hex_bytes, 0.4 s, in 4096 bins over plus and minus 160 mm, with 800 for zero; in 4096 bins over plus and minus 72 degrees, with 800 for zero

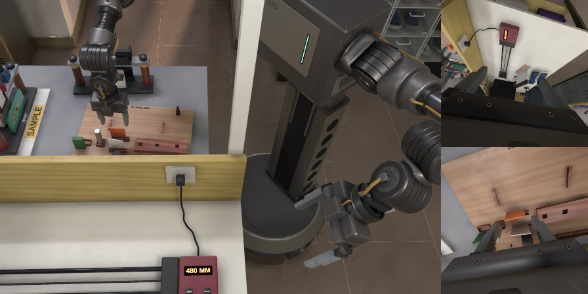R -316 1126 911, 0 100 0, 100 0 -6, 69. L 198 757 346, -57 82 -3, 5 0 -100, 110. Base. Camera 1226, 3 81 59, 100 -4 0

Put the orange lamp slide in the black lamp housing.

7F581095B8008017F55F1800800800800800800000800800800
